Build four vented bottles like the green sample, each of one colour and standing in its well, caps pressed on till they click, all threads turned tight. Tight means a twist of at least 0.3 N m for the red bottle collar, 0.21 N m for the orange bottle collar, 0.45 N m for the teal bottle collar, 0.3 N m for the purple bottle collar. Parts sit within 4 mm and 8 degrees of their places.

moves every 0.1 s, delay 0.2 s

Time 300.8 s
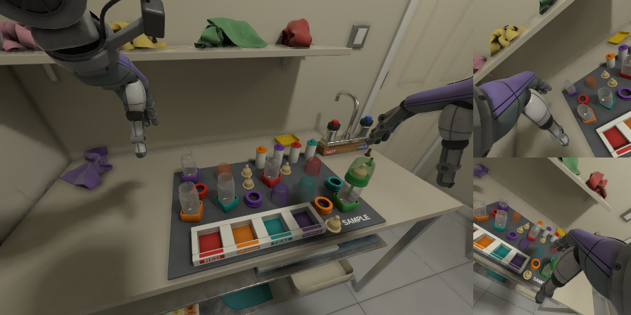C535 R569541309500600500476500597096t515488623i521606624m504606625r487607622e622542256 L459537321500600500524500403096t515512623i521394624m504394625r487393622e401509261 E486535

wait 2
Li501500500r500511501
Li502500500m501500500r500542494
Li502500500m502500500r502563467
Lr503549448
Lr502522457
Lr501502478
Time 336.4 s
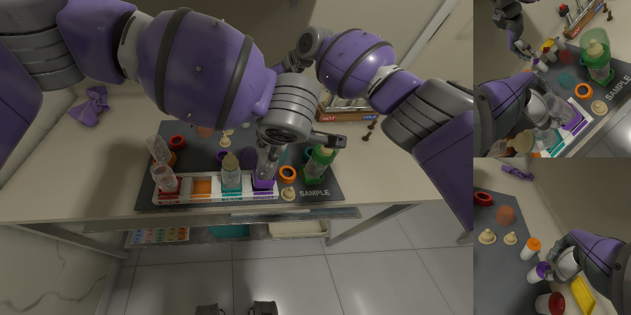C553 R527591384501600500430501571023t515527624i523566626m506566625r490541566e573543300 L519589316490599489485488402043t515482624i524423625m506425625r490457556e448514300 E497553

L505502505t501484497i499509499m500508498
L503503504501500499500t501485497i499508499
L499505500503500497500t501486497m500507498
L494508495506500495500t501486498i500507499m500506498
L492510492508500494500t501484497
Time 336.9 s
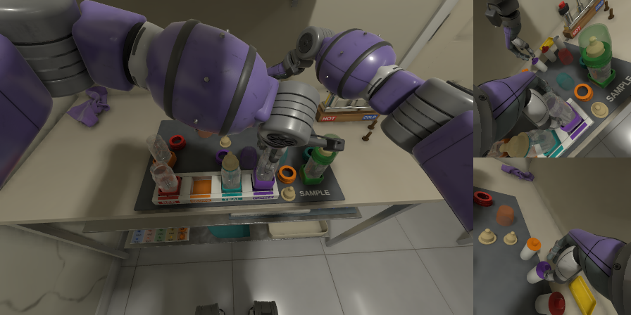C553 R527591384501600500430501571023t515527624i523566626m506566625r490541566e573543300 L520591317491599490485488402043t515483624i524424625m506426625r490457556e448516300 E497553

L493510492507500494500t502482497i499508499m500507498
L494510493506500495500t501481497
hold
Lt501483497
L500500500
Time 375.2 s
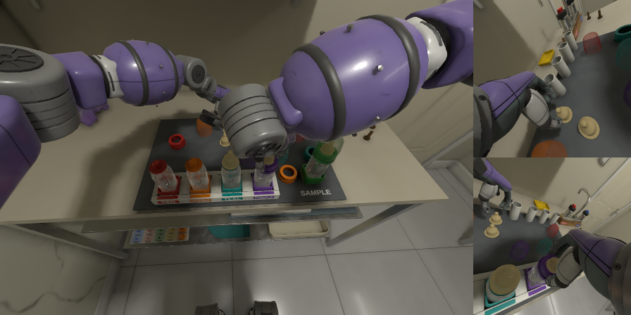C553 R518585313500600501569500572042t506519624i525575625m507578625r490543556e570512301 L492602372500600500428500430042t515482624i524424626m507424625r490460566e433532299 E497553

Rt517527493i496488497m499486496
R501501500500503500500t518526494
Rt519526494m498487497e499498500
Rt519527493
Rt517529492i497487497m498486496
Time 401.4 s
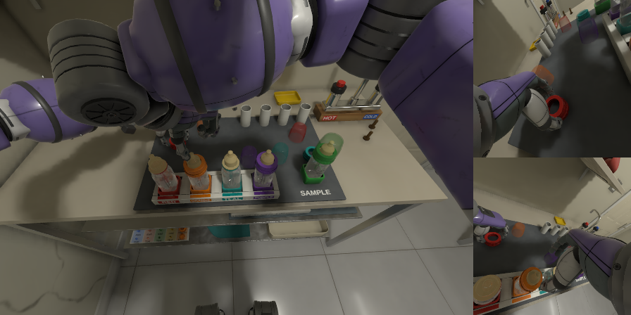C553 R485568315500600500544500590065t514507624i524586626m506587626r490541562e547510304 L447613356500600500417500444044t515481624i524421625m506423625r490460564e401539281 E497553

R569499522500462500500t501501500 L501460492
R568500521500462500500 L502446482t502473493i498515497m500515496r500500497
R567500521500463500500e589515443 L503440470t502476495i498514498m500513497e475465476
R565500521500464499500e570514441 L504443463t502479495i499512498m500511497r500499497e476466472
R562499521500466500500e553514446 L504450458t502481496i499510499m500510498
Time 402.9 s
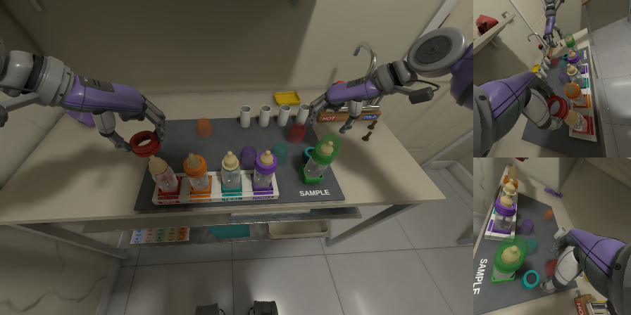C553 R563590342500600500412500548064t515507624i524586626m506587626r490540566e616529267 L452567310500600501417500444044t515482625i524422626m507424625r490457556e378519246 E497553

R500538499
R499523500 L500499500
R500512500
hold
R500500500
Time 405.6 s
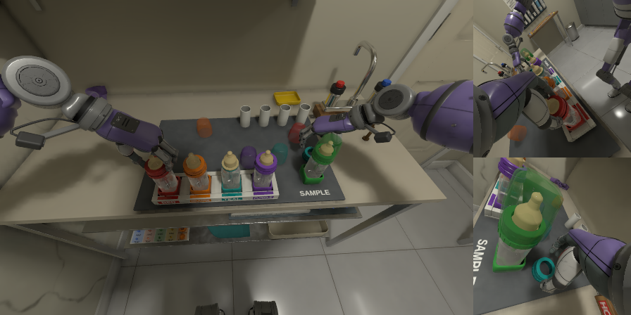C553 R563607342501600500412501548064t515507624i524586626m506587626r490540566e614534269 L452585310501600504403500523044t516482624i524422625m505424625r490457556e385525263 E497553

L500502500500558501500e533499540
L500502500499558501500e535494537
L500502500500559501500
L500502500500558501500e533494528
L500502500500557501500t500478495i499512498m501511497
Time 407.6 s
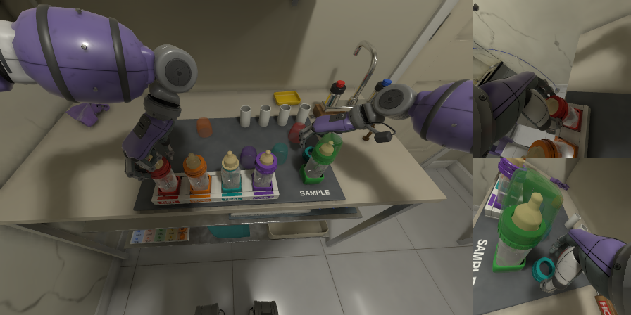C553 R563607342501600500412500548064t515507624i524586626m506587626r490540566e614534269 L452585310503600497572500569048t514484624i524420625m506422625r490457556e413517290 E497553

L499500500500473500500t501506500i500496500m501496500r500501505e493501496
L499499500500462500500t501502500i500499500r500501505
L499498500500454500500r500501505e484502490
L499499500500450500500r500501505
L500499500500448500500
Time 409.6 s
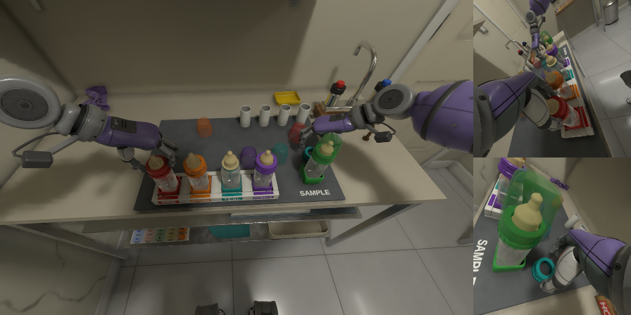C553 R563607342500600500412500548064t515507624i524586626m506587626r490540566e614535269 L452585310499600504406501467048t515484624i524422625m507422625r490460566e379519251 E497553

L499501500500547500500t501472493i499512498m499510497
L500501500500552500500t501470492i499514497m499513496r500500497e521499538
L500501500500553500500t501471492i499517497m500515496r500500497
L500501501500552501500t501472493i499516497r500500497
L500501500500552501500t501474494i498515498m500513497r500500497e530499537
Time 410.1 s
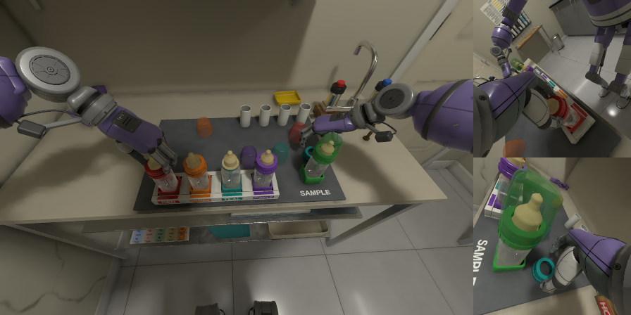C553 R563607342501600500412500548064t515507624i524586626m506587626r490540566e614534269 L452585310502600503409501541044t516481624i524422625m505423625r490460563e388521267 E497553

L500501500500553501500t501476494i498513498m500512497r500500497
L500501500500552501500t500479495i498511498m500510497e532496531
L500501500500552501500t500481496i499510498m501509498r500499497e531492526
L500501500500551500500t500482496
L500501500500551500500e526494518
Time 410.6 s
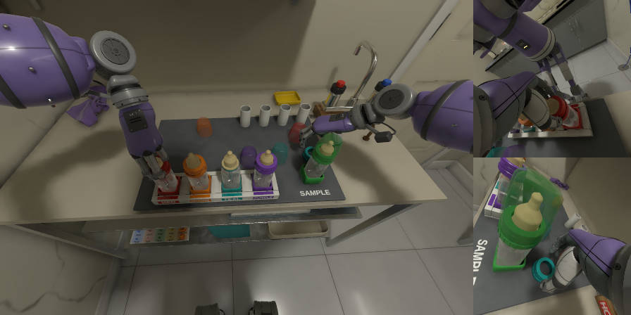C553 R563607341501600500412500548064t515507624i524586626m506587626r490540566e614534269 L452584309504600500477500597044t515482624i523423625m506423625r490460558e403519283 E497553

L500501500500551500500t500481496r500499499
L500500500501548501500t500478496i499511499m500510498
L500500500501541500500t501476495r500498499e511495506
L500500500500526500500m500511497
Lt501477495
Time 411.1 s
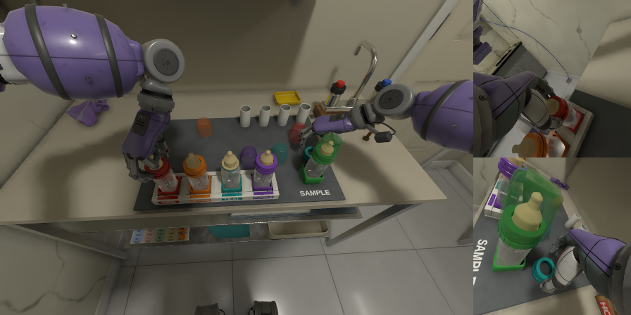C553 R563607341501600500412500548064t515507624i524586626m506587626r490540566e614534269 L452585310503600498560500580044t515482624i524423625m506423625r490458556e412517290 E497553

Lt501479496m500510498
hold
L500501500500500500500t500483497i499509499m500508498
L500501500500501500500t500493499i499504499m500503499
L500501500500502500500t501500500i500499500m500499500
L500500500500501500500t500501500
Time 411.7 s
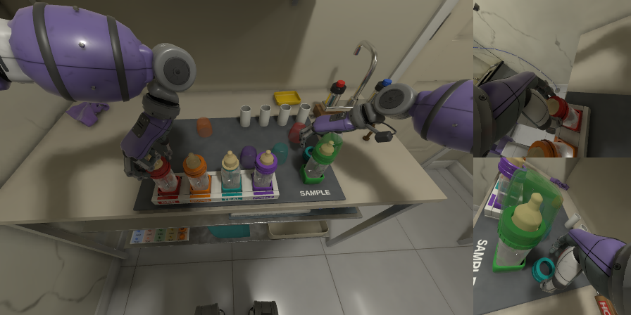C553 R563607341501600500412500548064t515507624i524586626m506587626r490540566e614534269 L452585310502600497572500569045t515483624i524423626m506423625r490456555e413516290 E497553

L500500500500499500500t500501500i500498500m500498500
L500500500500496500500t499501500i500498500m500498500
L500501500500493500500t500504500i500496500m500495500
L500501500500484500500t500507500i500495500m500494500r500502505
L500500500500473500500t500505500m500496500r500503506e493502496
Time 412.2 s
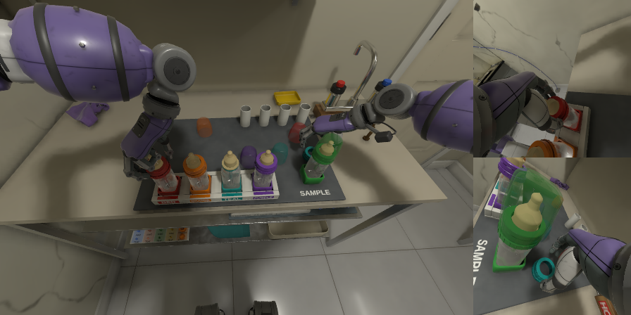C553 R563607341501600500412500548064t515507624i524586626m506587626r490540566e614534269 L452585310502600497569500572052t515486624i524419626m506419625r490456555e413516290 E497553

L499500500500461500500r500503507
L499500500500454500500r500501505e484503490
L499500500500450500500r500500504
L500499500500449500500e476503483
L500500499500449499500
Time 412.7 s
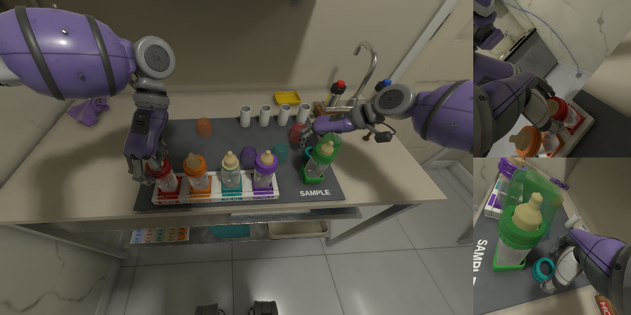C553 R563607341501600500412500548064t515507624i524586626m506587626r490540566e614534269 L452585310503600499509500600060t515491624i524416626m506416625r490460564e407519286 E497553

L500500499500449499500r500500501e470503474
L500499500500449500500
L500500500500450500500e472499469
L500501500500449500500
L499500499501449499500
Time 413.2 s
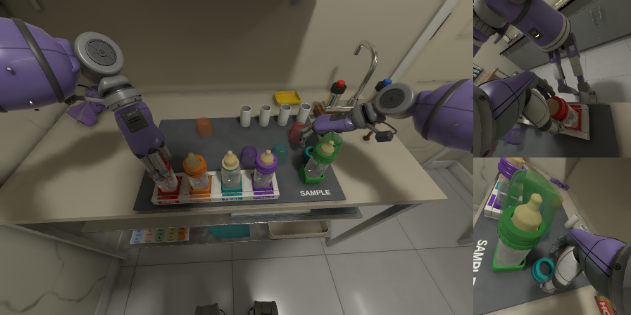C553 R563607341501600500412500548064t515507624i524586626m506587626r490540566e614534269 L452585310502600502427500569060t515491624i524416626m506416625r490460566e392520273 E497553

L499500499501450499500e475499461
L500499499500449499500t500498500i500501500m500502500
L501499500500454499500t500493500i500507500m500507500
L501500500500461499500t500488500i500511500m500512500
L501499500500475500500t500493500i500507500m500507500
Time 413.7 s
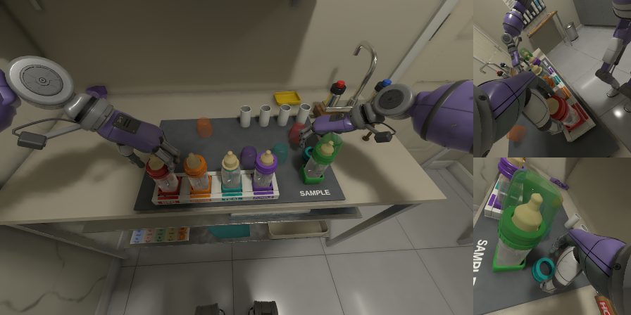C553 R563607342500600500412500548064t515507624i524586626m506587626r490540566e614534269 L452586310500600504401500488056t515489624i524418626m506418625r490460566e381520255 E497553

Lt500494499i499502499m500502499r500500499
L500501500500509500500t501482497i499506499m500506498r500500497e503498505
L499501500500526500500t503471493i498512498m499512496
L499500500500539500500t503472493i499514498m499514496r500500497
L500500500500547500500t502471492i499517496m500517495r500500497e517500534
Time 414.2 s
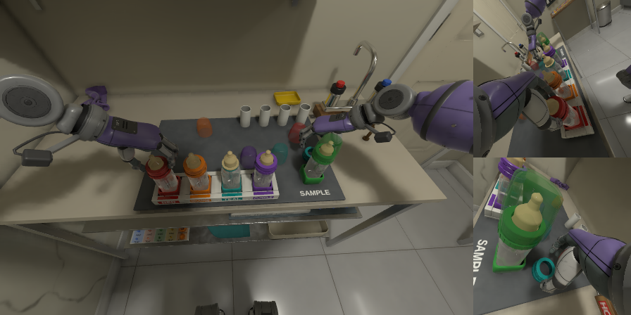C553 R563607341501600500412500548064t515507624i524586626m506587626r490540566e614534269 L452585310499600504402500482045t515482624i524422625m506423625r490460564e380519253 E497553

L501500500500552500500
L501500501500554500500r500500497
L500501501500554500500i498516497m500515496e529500540
L500501500500554501500t501470492r500499497
L500500500500553501500e533497535
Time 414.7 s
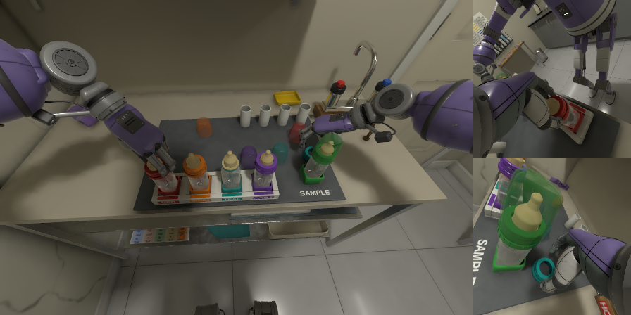C553 R563607341501600500412501548064t515507624i524586626m506587626r490540566e614534269 L452585310503600503424501565044t516483624i524424625m506424625r490459559e391520271 E497553

L500501500500553501500
L500501500500553501500t500470492r500499498e531495526
L500501500500553501500
L501500500500553501500
L501500499500551500500e522495514
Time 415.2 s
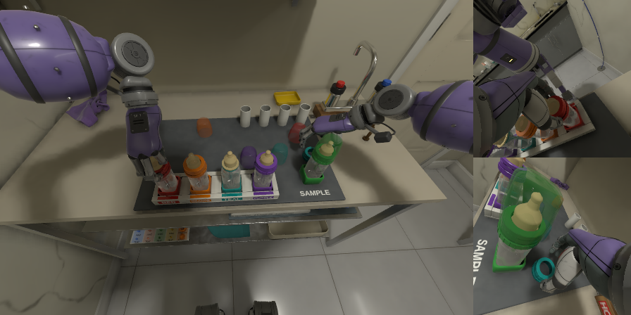C553 R563607341501600500412501548064t515507624i524586626m506587626r490540566e614534269 L452586310504600499507500600044t516482624i524423625m506424625r490458556e406518286 E497553

L501500499500543500500
L500500499500531501500t495470492r500499500
L500500500500521501500t491470491
L500500500500514500500
L500500500500509500500t488470491m501512496
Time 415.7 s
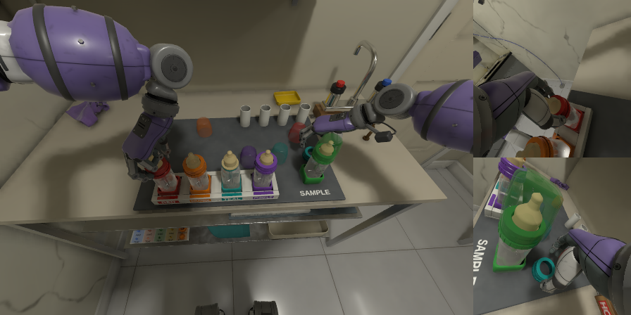C553 R563607341501600500412500548064t515507624i524586626m506587626r490540566e614534269 L452585309502600497566501575043t523482624i522423625m505426625r490457556e413517290 E497553

hold
Lt486470491i501517497
Lt485470491
Lt487474493i500515497m501511496
R499504500 L499499500500498500500t494490499i499506500m501505499
R499509500 L499499500500492500500t501500500i499500500m501500500
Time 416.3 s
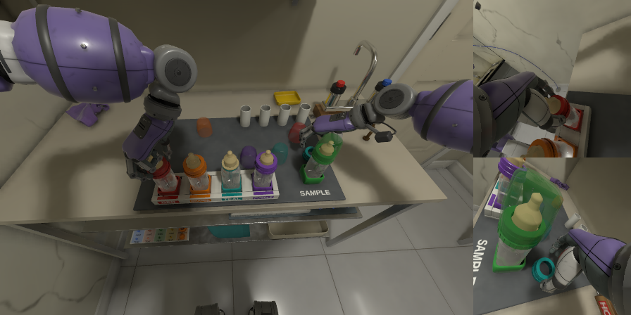C553 R563607341501600500412500548064t515507624i524586626m506587626r490540566e614534269 L453585309502600497570500571043t522482624i524422625m505426625r490457556e413517290 E497553

R499514500 L500499500500493500500t501501500i499499500m500499500
R500515500t500502500i500499500m500498500 L500498500500497500500t501501500i499498500m500498500
R500511500t500508500i500493500m500493500 L500492500t500501500i500498500m500497500e502492500
R500507499t500512500i500488500m500488500 L500482500t499504500i500496500m500495500
R500503500t500502500i500499500m500499500 L501473501500495501500t496508500i501492500m501491500r500502505
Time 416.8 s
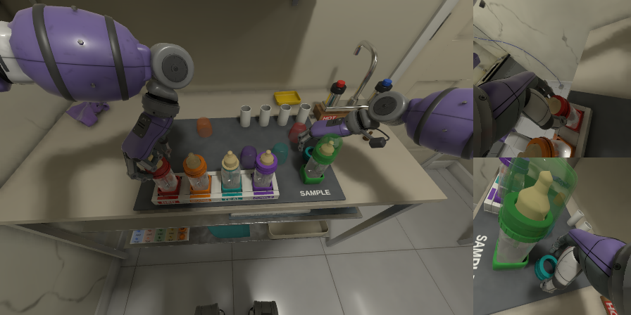C553 R563613341501600500412501548059t515510624i524584626m506584626r490540566e613537270 L452584309503600497564500577048t524485624i522420626m505423625r490457556e412516289 E497553

Rt501511499i499496500m500495499r500500499 L501468502500487501500t494506500i501495500m501493500r500503506e500483496
Rt501521496i499491498m500490497r500500497 L502469509499476501500t494503500i501499500r500503507e504479497
R500499500t502530492i499485497m500485495 L504475518499468501500t496501500r500501505e508483500
R500493500m500485496r500500497 L507486525499464501500t497500500r500500504e510495504
R500482500t502529492i499485497m500484496r500500497 L508495529500463501500e511503507
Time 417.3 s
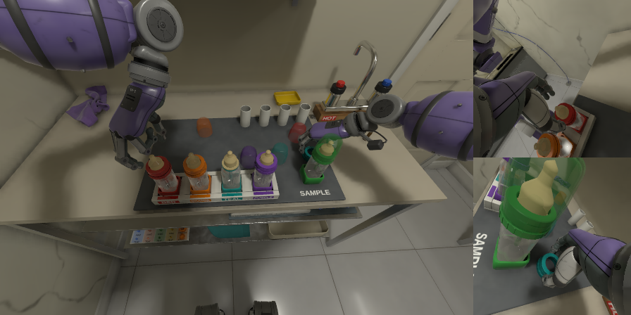C553 R563613341501600500412500548044t515519624i524577625m506578625r490540564e613537270 L453570313502600497538502592062t517492625i524414626m506415625r490460564e414507289 E497553

R500464500r500500497 L508502531500463501500e512509509
R500446500t502527493i498486498r500500497e505490495 L508506532500462501500e511512509
R500435500t502525494i498488498m499485496r500501497e507477491 L508509531500463501500e509516507
R500432499t502523495i498489499m499487497r500501497e505473494 L508510531501463501500
R497434499500498500500t502521495m500488497e502476497 L508513530501463501500
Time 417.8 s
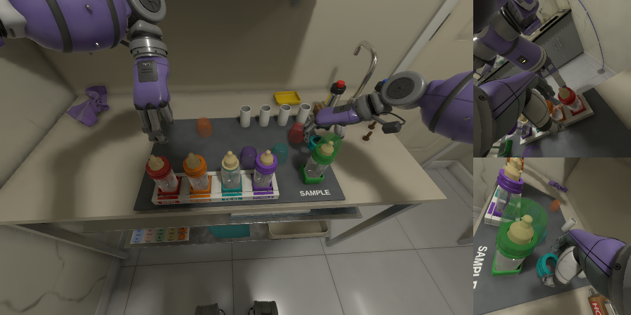C553 R563594342501600500412500548044t515519624i524577625m506578625r490540559e616531267 L458571328501600497473503596062t515492625i524415626m506415625r490460566e420512293 E497553

R494437497499494500500t502520496i499490499r500501498 L508513530501463501500
R486450495499484500500t502519496m500489497 L509513530501463501500
R477469490499474500500t501518496i499491498r500501499 L508516529500463500500e496519500
R470483488500467500500r500501500 L508516529501463500500e493518499
R467492486500464500500t501520496i499490499m500489498 L507516528501463500500e491513497
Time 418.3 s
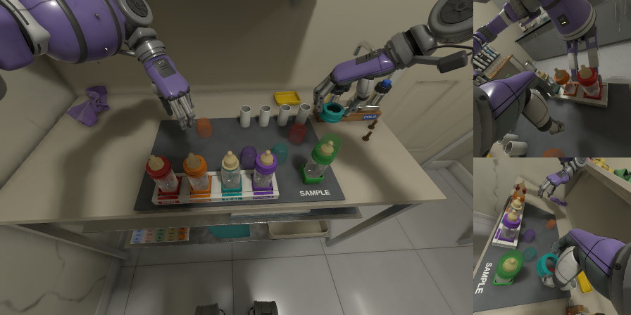C553 R558566339501600500404501529044t516518624i524577625m506578625r490542556e614522270 L462577344501600498420502559062t515492625i524415626m506415625r490460566e421520295 E497553

R467498486499463500500t501523495i499489499m500488498 L508516528501463501500e493507497
R466501485499462500500t501525494i499488498m500487497 L508518528501462501500e492505496
R467501486499463500500t501524495 L507518528501463501500e493503496
R466500485500462500500t501523495i499489498 L507518528502462500500e493502497
R467500486500463500500t502522495i499490498m499488497 L507518526502463500500e496498498
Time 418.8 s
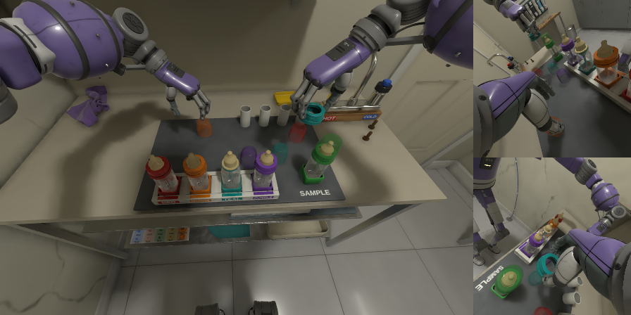C553 R541564332501600500406501465044t515518624i524577625m506578625r490543556e602521283 L466585358500600498400500497062t515492625i524415626m506415625r490460566e419524294 E497553

R466500485500463500500t502521495m499489497 L507518525502464500500
R466501485499463500500t502520496i499491499e462497525 L507518522501468500500
R467501486499463500500 L506516517501473500500e504500502
R467500486500463500500t501521495 L504514511501482500500
R467500485500463500500 L502513504501491500500
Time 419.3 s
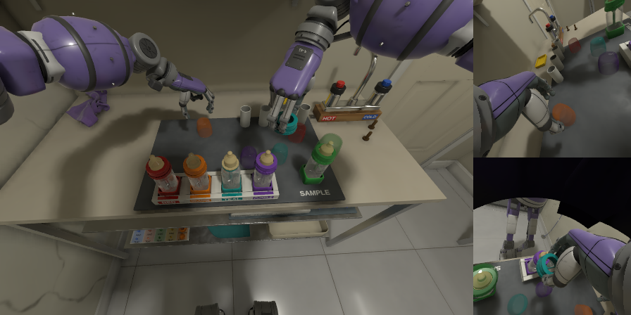C553 R524564324500600500448500415044t516518624i524577625m506578625r490543556e584521296 L469594370500600499419500442062t515492625i524415626m506415625r490460566e420524294 E497553

R467500485500464500500e457496515 L501508501
R466501485500462499500e453487512
R467500486500464500500t501521495i499489498e453478508
R467501486500464500500e452474504
R471503487500468500500e458481501
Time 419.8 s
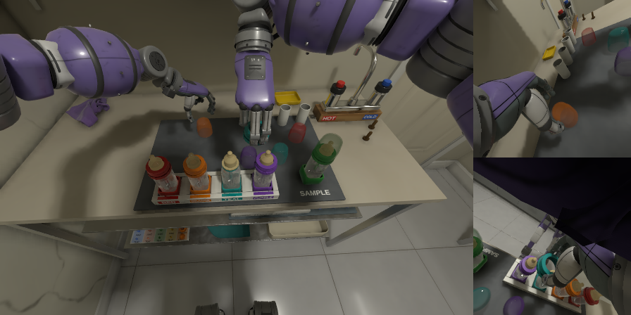C553 R507564317500600500512500401044t516518624i524577625m506578625r490543556e561516304 L470598371500600500424500436062t515492625i524415626m506415625r490460566e421525295 E497553

R476505489500472500500e463493501
R484508493500481500500
R491510496500489500500
R496507498 L500500500
hold
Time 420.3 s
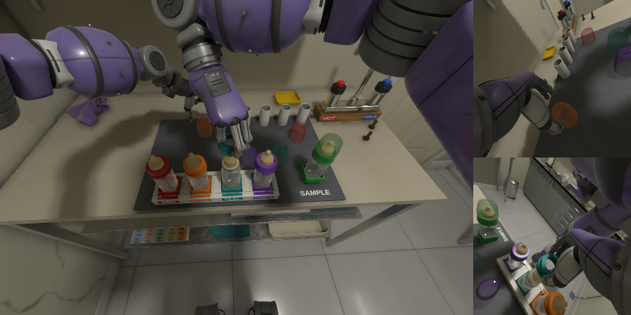C553 R496567312501600500551500414044t515518624i524577625m506578625r490543556e546512304 L470598371500600500423500436062t515492625i524415626m506415625r490460566e421525295 E497553

R500501500
hold
hold
R500500502
R500502503
R500509503
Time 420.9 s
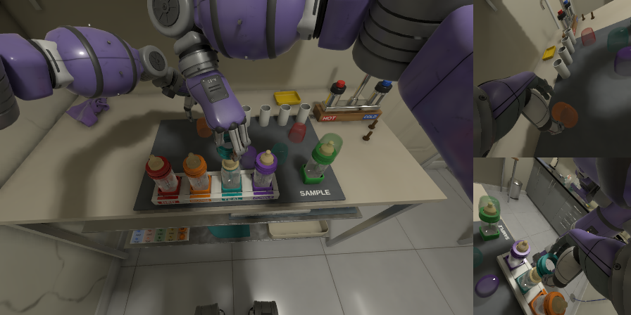C553 R496568312501600500552500414044t515518624i524577625m506578625r490543556e545513304 L469598371500600500423500436062t515492625i524415626m506415625r490460566e420525294 E497553

R501518501500499500500
R501524500
R500526500e500512501
R500525500e498510501
R500521500
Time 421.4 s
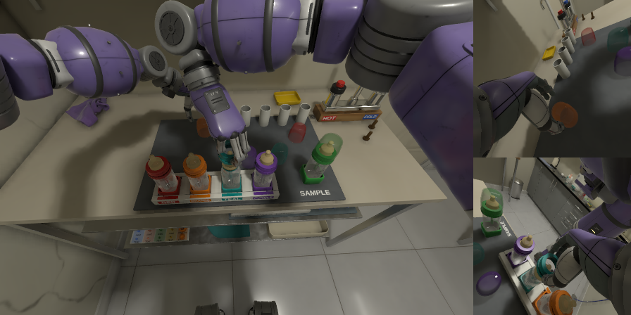C553 R496577313501600500552500415044t515518624i524577625m506578625r490543556e545518305 L469598371500600500423500436062t515492625i524415626m506415625r490460566e420525295 E497553

R500517499
R500513499500501500500
R500509500500513500500t500523495m501488497
R500504500500528500500e517502500
R501502500501543501500t501523495e530502500
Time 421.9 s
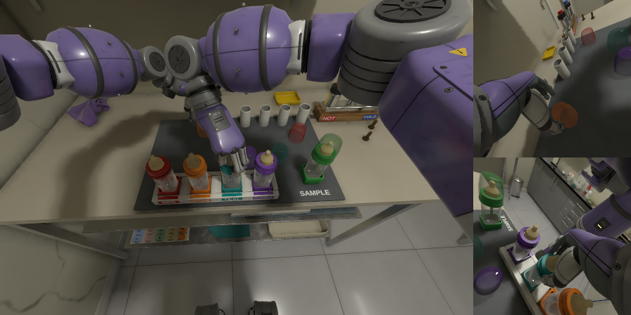C553 R496585313501600500547500412044t515518624i524577625m506578625r490543556e545523306 L469598371500600500423500436062t515492625i524415626m506415625r490460566e421525295 E497553

R501502500501551500500t503523495
R501502500500555500500e546501495
R501502500500558501500
R501502500500557501500e550493488
R501502500500557501500
